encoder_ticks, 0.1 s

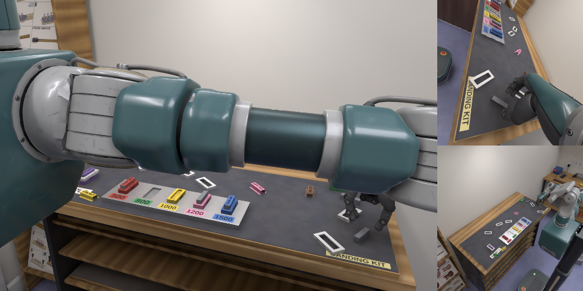R joints 69 88 -85 73 132 -69 -88, 428 -513 61, 0 0 -100, 50 86 0, 38, tips 15 20 125, 24 73 126, 7 73 126, -10 40 66, -21 39 59. Torso joints 711. Base. Camera -244 -396 456, 89 29 -36, 32 -95 1
2836,3044,1086,2875,3550,1263,1052,38,15,20,125,24,73,126,7,73,126,-10,40,66,-21,39,59,711,0,0,2048

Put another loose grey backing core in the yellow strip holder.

2827,3038,1081,2871,3556,1274,1044,31,15,26,125,24,66,126,7,67,126,-10,40,65,-21,39,60,710,0,0,2048
